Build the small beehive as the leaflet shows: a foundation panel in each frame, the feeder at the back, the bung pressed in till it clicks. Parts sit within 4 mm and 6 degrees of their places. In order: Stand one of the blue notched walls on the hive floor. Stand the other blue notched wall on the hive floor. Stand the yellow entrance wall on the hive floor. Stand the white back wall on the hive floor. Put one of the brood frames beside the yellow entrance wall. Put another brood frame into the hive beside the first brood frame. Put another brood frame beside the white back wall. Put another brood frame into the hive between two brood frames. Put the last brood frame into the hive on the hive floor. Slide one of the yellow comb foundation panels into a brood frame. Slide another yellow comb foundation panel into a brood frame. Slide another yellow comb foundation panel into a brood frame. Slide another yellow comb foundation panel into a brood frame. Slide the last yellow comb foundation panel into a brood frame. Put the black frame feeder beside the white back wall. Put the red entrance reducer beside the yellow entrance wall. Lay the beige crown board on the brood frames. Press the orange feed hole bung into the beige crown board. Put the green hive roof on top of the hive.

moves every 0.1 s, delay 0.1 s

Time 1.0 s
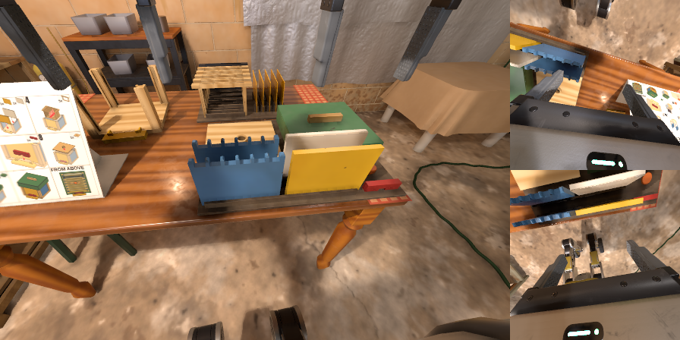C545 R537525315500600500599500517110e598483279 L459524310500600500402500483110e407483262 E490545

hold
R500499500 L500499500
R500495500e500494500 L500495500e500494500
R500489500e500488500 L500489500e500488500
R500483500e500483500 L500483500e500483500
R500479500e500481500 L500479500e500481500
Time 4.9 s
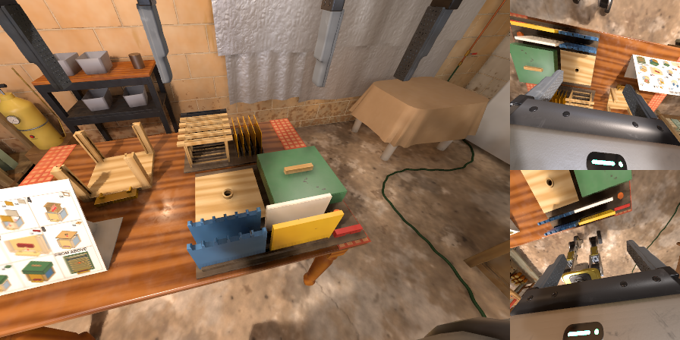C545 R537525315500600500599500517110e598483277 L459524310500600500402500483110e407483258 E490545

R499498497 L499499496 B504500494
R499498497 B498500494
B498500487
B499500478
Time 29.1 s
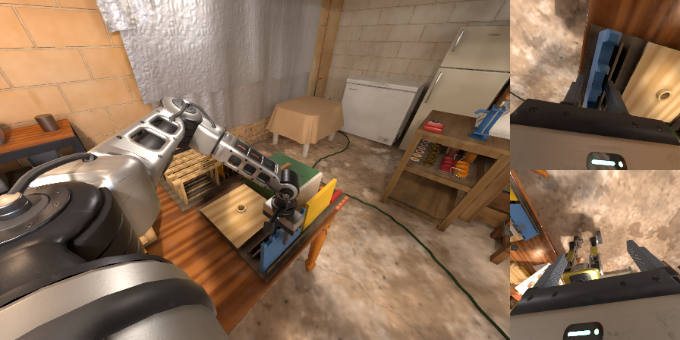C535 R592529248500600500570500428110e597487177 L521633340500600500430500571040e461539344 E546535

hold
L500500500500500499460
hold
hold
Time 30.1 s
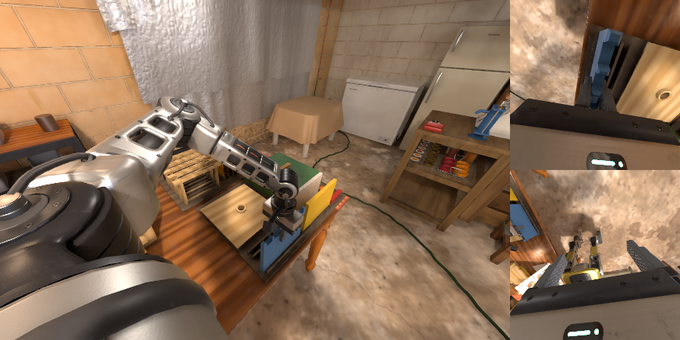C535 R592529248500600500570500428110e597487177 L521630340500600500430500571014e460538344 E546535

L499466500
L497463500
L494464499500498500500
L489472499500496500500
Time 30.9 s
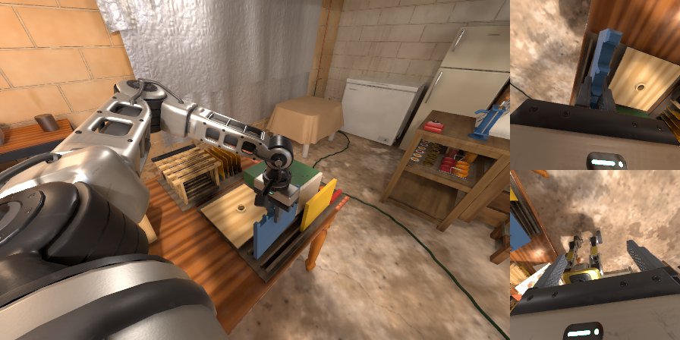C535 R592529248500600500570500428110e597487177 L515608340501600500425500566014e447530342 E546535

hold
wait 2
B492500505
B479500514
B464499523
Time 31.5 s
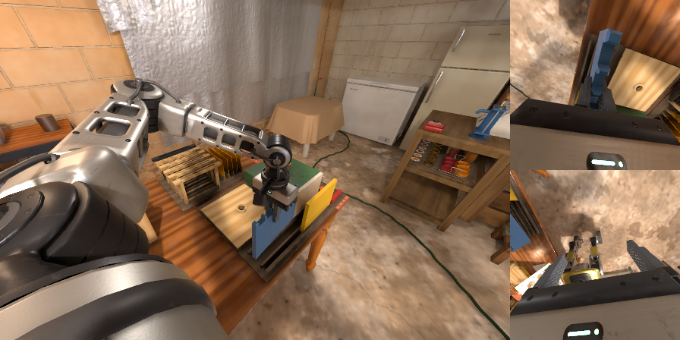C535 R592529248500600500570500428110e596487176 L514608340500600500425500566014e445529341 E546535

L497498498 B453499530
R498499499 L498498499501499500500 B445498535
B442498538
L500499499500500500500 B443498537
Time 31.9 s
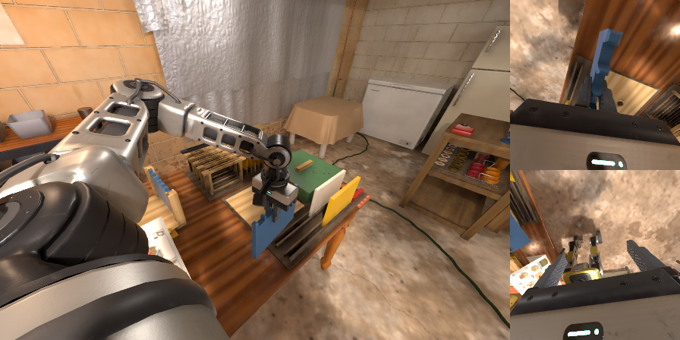C535 R592529248500600500570500428110e597487177 L514608340500600500424500565014e445529341 E546535

B449498533
B458499527
B471500519
R502501501 L502500501 B485500510
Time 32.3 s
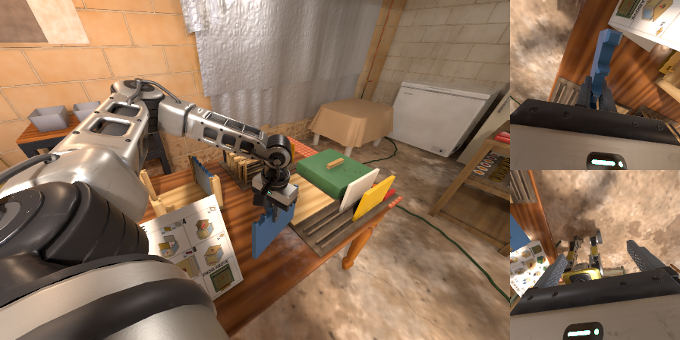C535 R592528248500600500570500428110e597487177 L514608340500600500424500565014e446530342 E546535

R502501501
hold
hold
hold
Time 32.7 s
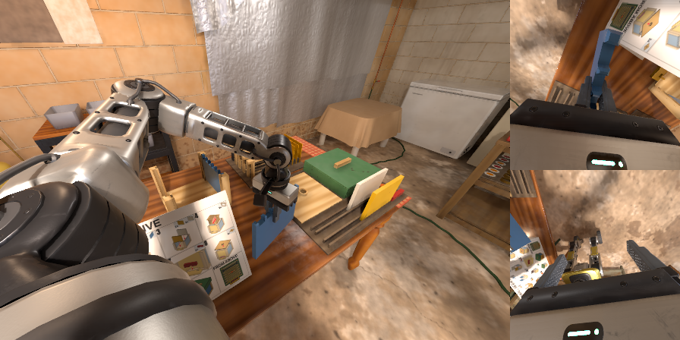C535 R592529248500600500570500428110e597487177 L514608340500600500424500565014e446529342 E546535

hold
hold
L500497500
L499485500
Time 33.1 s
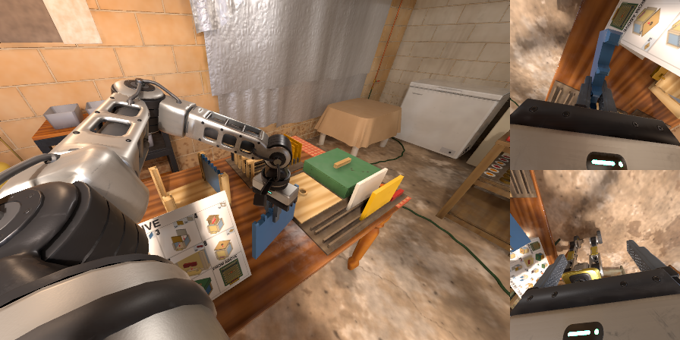C535 R592529248500600500570500428110e597487177 L514608340500600500424500565014e446529342 E546535

L498471501500499500500
L493458503500497500500
L487451506500495500500
L479451510500492500500
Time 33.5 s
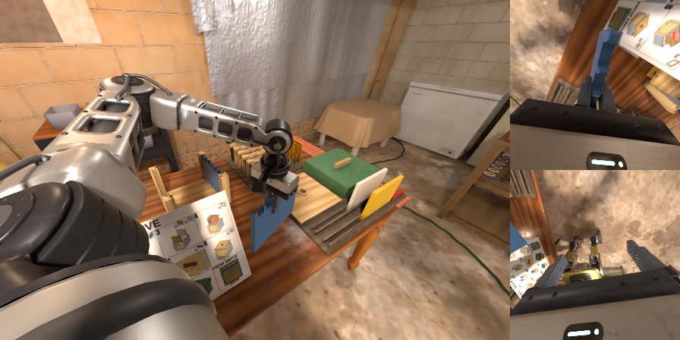C535 R592529248500600500570500428110e597487177 L512597340500600500423500564014e442527340 E546535

L473454513500490500500
L469458515500489500500
L465461517500487500500
L461467519500485500500
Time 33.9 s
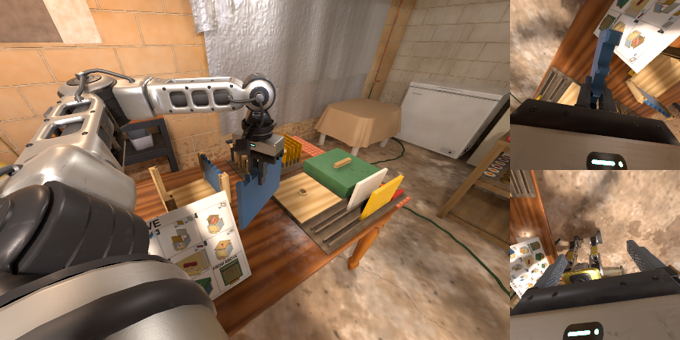C535 R592529248500600500570500428110e597487177 L502576345500600500415500552014e430527335 E546535

L457474521500483501500
L454482523500482501500
L452489524501482500500
L450494524501481500500
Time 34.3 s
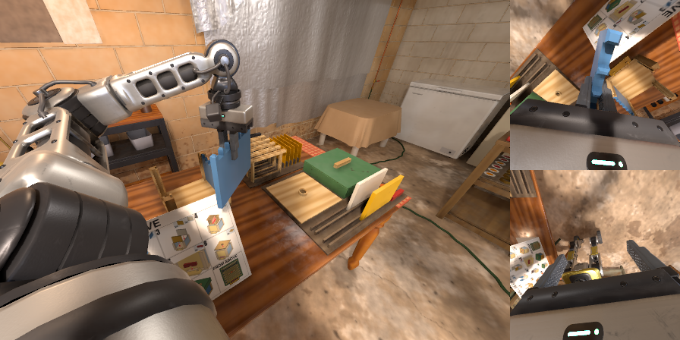C535 R592529248500600500570500428110e597487177 L483564354500600499405500530014e419532329 E546535

L450498524500481501500
L452500523500482501500
L455500522500483501500
L454500523501483501500e490503490
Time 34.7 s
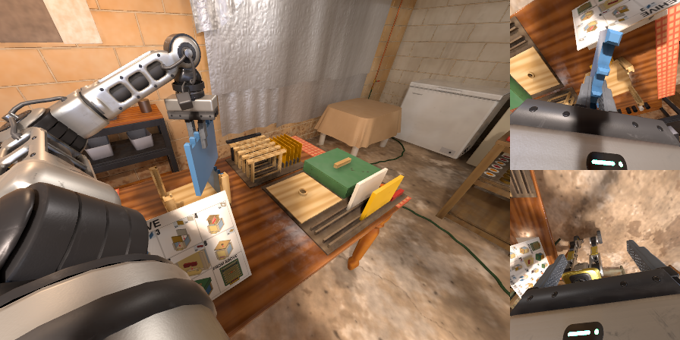C535 R592529248500600500570500428110e597487177 L462563364500600500400500503014e412538322 E546535

L452501524501482501500e490500490
L451506524500481500500
L451512524500481500500
L453519523501482501500
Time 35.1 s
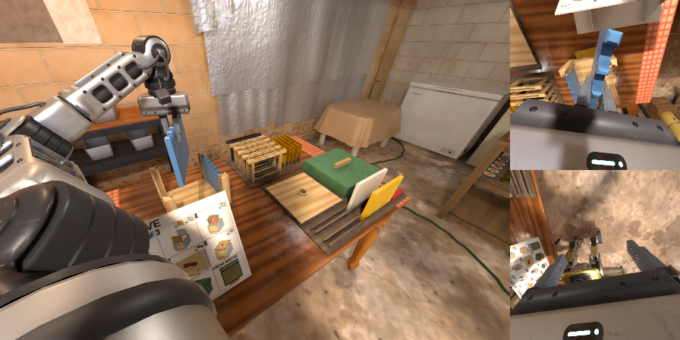C535 R592529248500600500570500428110e597487177 L441564374501600499403501476014e408539318 E546535

L457526521501484501500
L461532519501485501500
L463536518501486501500
L468533515500488501500
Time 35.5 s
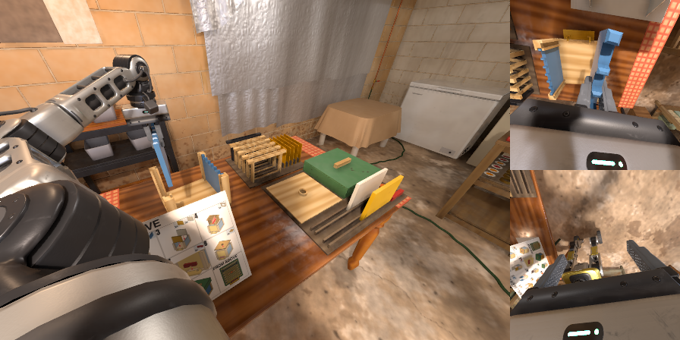C535 R592529248500600500570500428110e597487177 L423575383501600500412501453014e406539316 E546535

L474527512500491501500
L483519508501494501500
L492513504501497501500
L497507502
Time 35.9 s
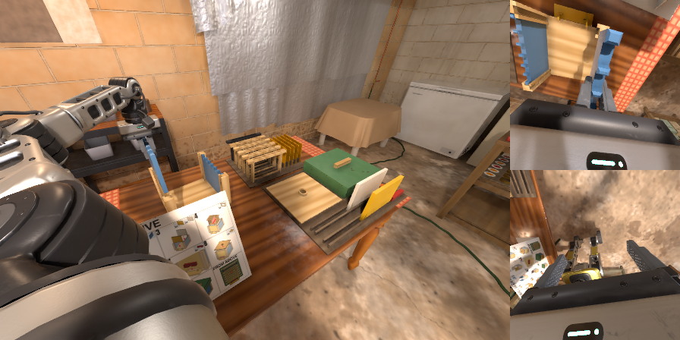C535 R592529248500600500570500428110e597487177 L412587388501600500420500441014e407539317 E546535

hold
hold
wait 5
L501499501
hold
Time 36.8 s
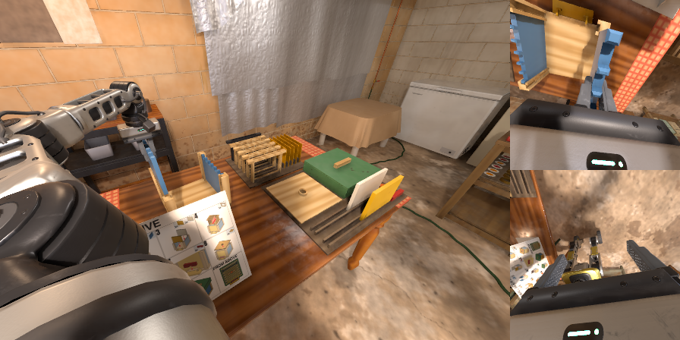C535 R592529248500600500570500428110e597487177 L411589389500600500420500440014e407539317 E546535

hold
hold
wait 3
L499504500
L498508500500499500500
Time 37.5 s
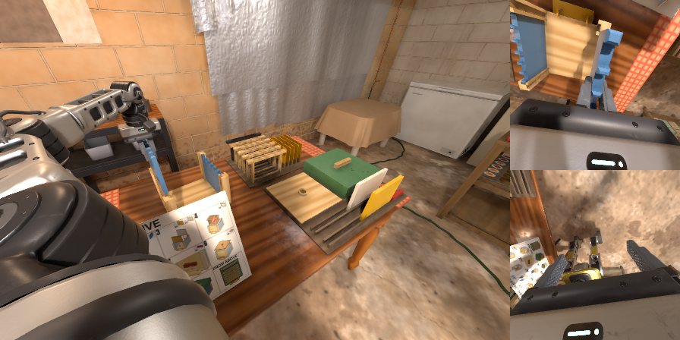C535 R592529248500600500570500428110e597487177 L411589389500600500420500440014e407539317 E546535

L498510499
L499511500
L500520500e501503500
L500529500e502504502
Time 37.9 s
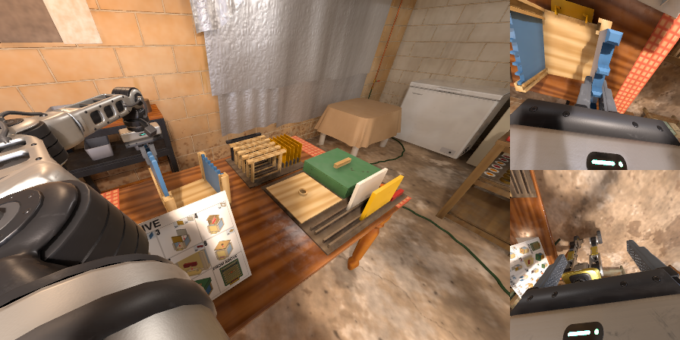C535 R592529248500600500570500428110e597487177 L410594389500600500420500440014e407539317 E546535

L500535500e503503504
L500538500
L500539500
L500538500
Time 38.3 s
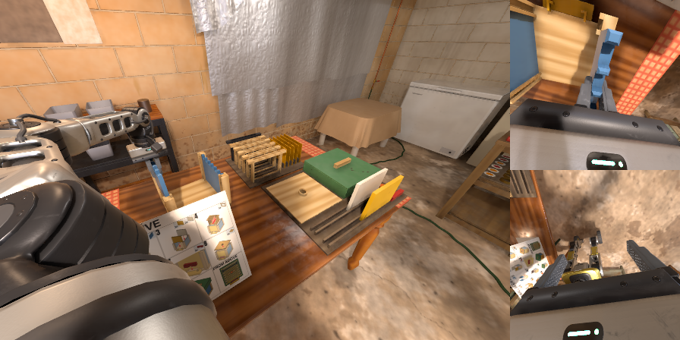C535 R592529248500600500570500428110e597487177 L411609389500600500420500439014e409540318 E546535

L500536500
L500532500
L499525500
L499518500
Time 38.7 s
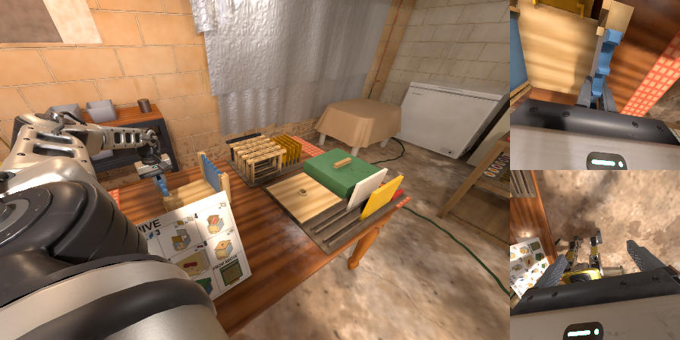C535 R592529248500600500570500428110e597487177 L411625389500600500420500439014e414539324 E546535

L499512500
L500507500e504503503
L500503499e501503500
L500502499e501501500
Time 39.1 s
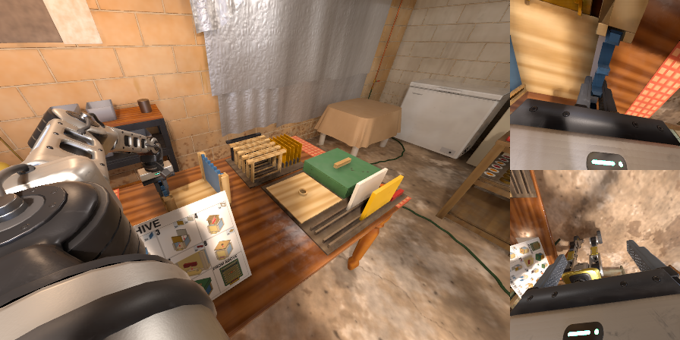C535 R592529248500600500570500428110e597487177 L410631390500600500420500440014e418539328 E546535

Le501500500
hold
hold
hold
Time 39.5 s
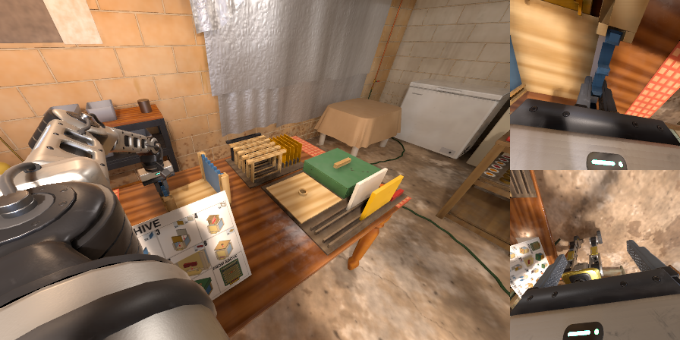C535 R592529248500600500570500428110e597487177 L410631390500600500420500440014e418540328 E546535

L500503499500500500520
hold
hold
hold
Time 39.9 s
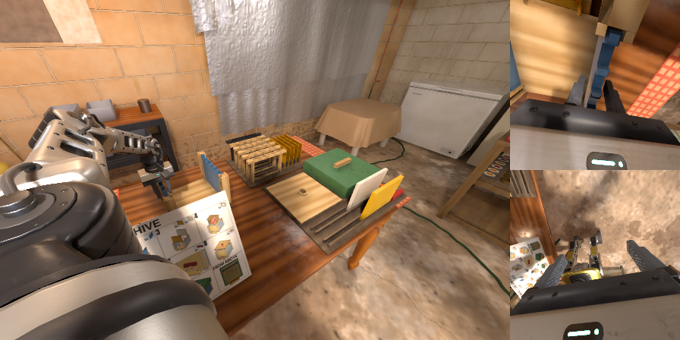C535 R592529248500600500570500428110e597487177 L410632389500600500420500440034e418540328 E546535

L500492500
L501480500
L505467497499499500506
L510457494499498500500
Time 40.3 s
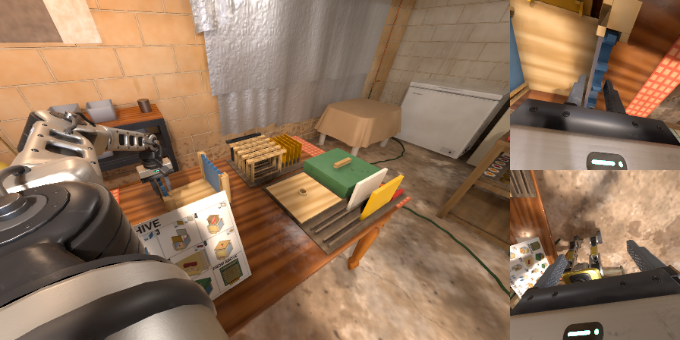C535 R592529248500600500570500428110e597487177 L411626389500600500420500439038e415539325 E546535

L517454492500497500500
L524456488500496500500
L531461485500495500500
L536466482500495500500
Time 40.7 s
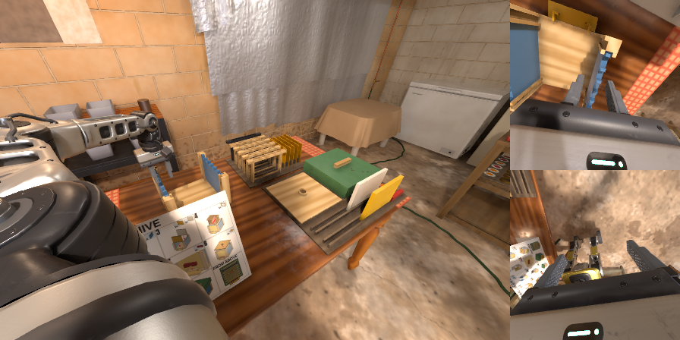C535 R592529248500600500570500428110e597487177 L419606385500600501424500435040e406539316 E546535

L539470480499494500500
L542475479499493500500
L544481477499493500500
L546486476499493499500
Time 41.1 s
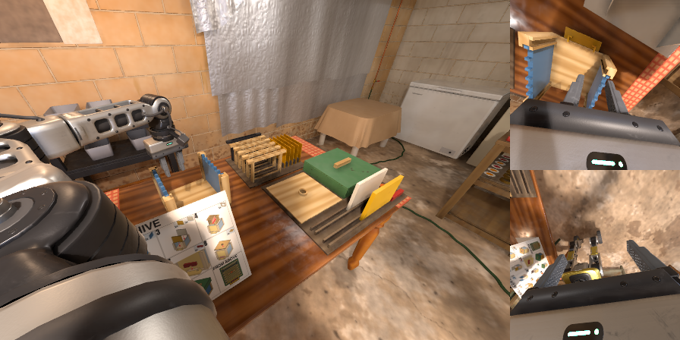C535 R592529248500600500570500428110e597487177 L437594376499600501430500428040e403538312 E546535

L547490476499493499500
L548495476499493500500
L548498476499493500500
L548500476499493499500
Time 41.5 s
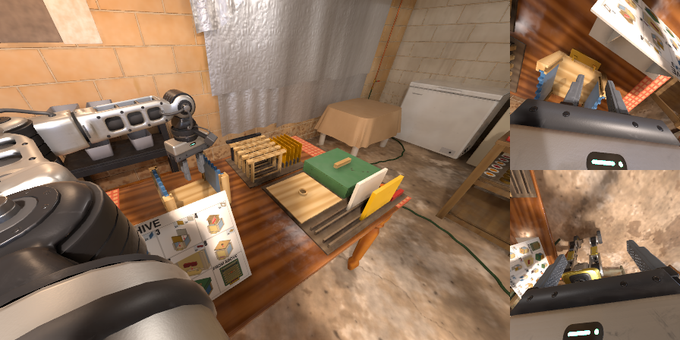C535 R592529248500600500570500428110e597487177 L457590366499600500438500421040e405537315 E546535

L548500476500492499500
L547500476500492500500
L547501476500493500500
L547503477500493499500
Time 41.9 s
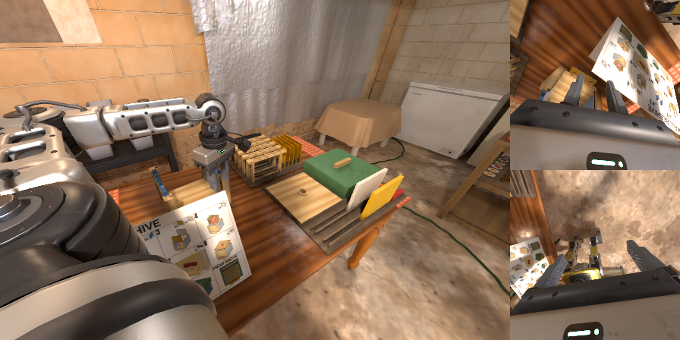C535 R592529248500600500570500428110e597487177 L478590355499600500448500415040e412536323 E546535

L547505477499492499500
Re500500500 L547508476499492500500e535495524
L546511477500493500500
L545513478500493499500
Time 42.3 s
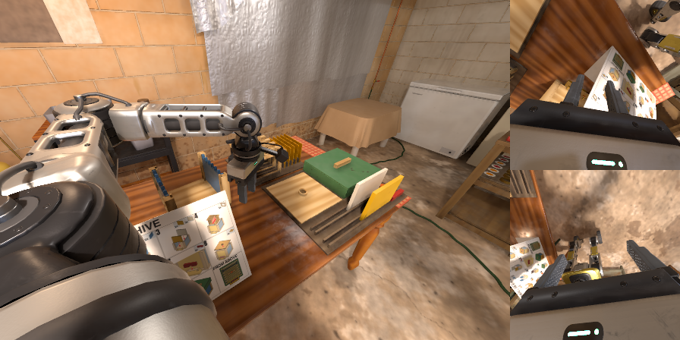C535 R592529248500600500570500428110e597487177 L499593345499600500458500409040e426535333 E546535

L544517477500493499500
L544519478500493499500
L542521479500493500500
L540523480500494500500
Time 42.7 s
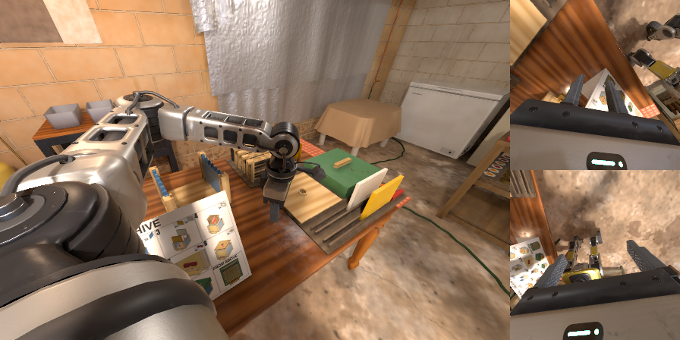C535 R592529248500600500570500428110e597487177 L519601335500600500468500405040e445535342 E546535

L535522483500495499500e540506505
L528519486500495499500
L520514490500496499500
L512510494
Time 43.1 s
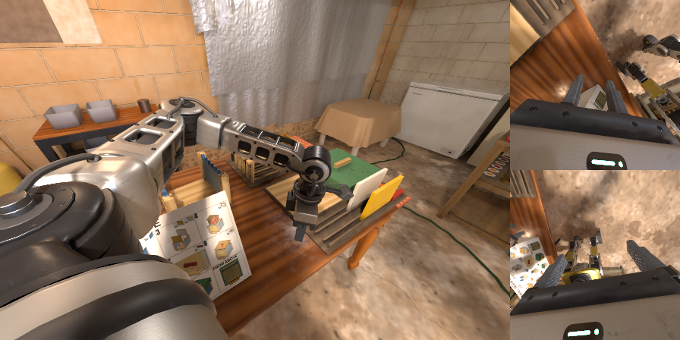C535 R592529248500600500570500428110e597487177 L533610328499600500475500403040e463539344 E546535

L506505497
L502502499500500500500
hold
L500500500
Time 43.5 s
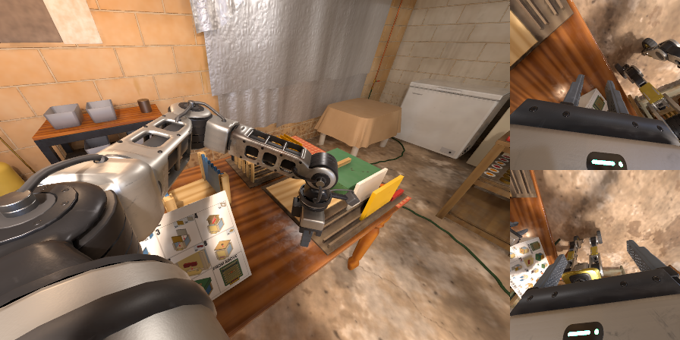C535 R592529248500600500570500428110e597487177 L535612327500600500476500403040e467540344 E546535

hold
B503500497
B512500490
B524500480
B536499470
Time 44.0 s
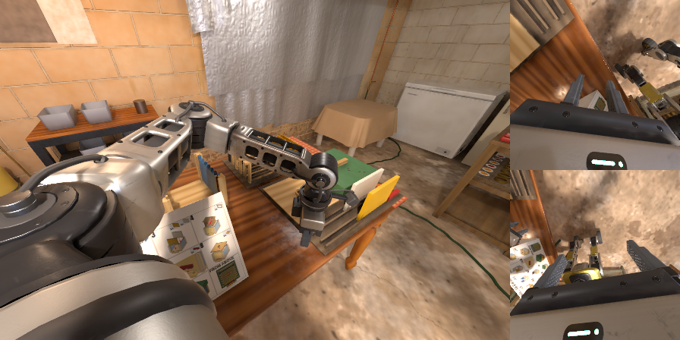C535 R592528248500600500570500428110e597487177 L535612327500600500476500403040e466540344 E546535

R502501501 L502501501 B545498461
B553498454
B559497449
B563497446
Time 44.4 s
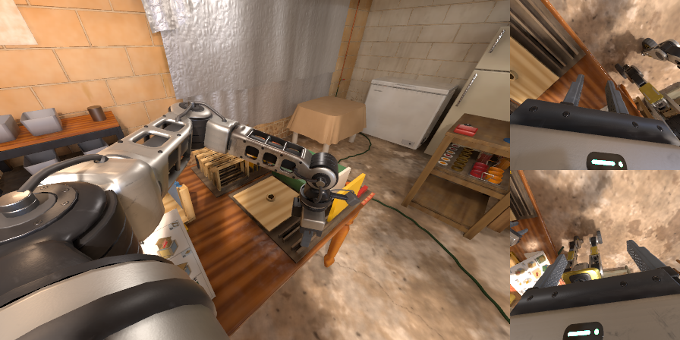C535 R592528247500600500570500428110e596487177 L535612327500600500476500403040e463540342 E546535

B563497446
R501500499 L501500500 B561497447
B557497450
R500500499 B551498456
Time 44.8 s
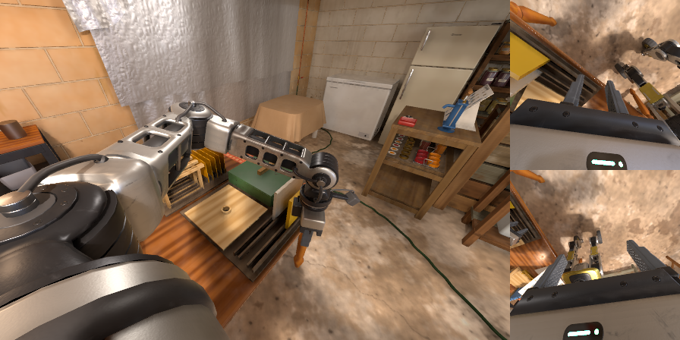C535 R592529247500600500570500428110e596487176 L535612327500600500476500403040e463540341 E546535

B543498463
B532499472
B520500482
R498499500 L498499499 B509500493
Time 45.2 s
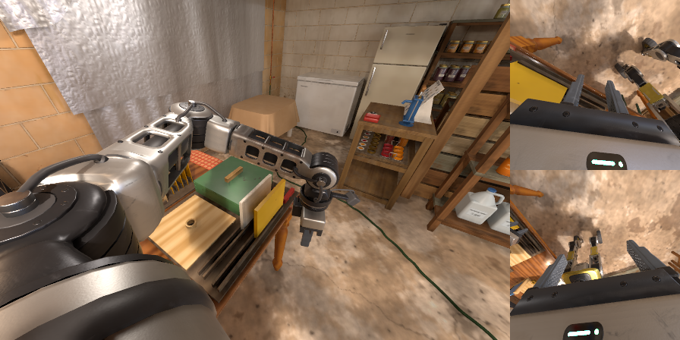C535 R592529247500600500570500428110e596487176 L535612327499600500476500403040e465540343 E546536

B507500504
B516500516
B531501527
L501502503 B544501537
